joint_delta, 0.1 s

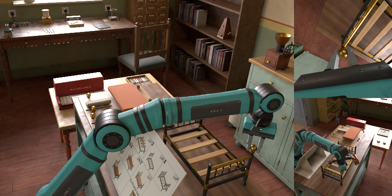R joints 27 30 53 0 96 -62, 848 -392 194, 0 0 -100, -58 81 0, 26. Base. Camera 13 -867 889, 49 72 -49, 83 -55 3

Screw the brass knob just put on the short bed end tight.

R500500500499500805474 B500500500
